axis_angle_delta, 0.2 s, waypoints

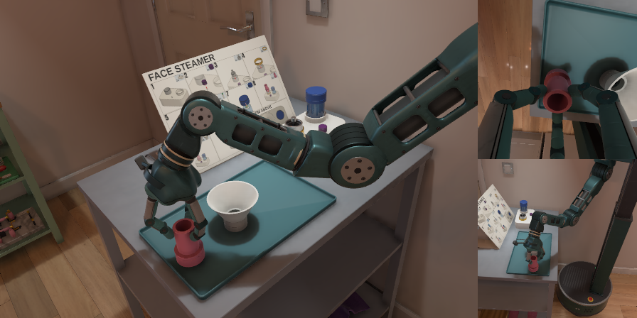R 328 497 95, 0 0 -100, -10 -99 0, 38, tips 0 -27 152, 24 14 152, -23 14 152. Base. Camera -226 585 601, 78 -30 -55, -41 -91 -9

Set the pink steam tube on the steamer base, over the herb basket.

position: 0.0 0.0 2.4; gripper: 2.3; thumb: 0.0 1.6 -0.6; index: -2.0 -1.1 -1.0; middle: 2.0 -1.1 -1.0
base: 0.0 0.0 0.0
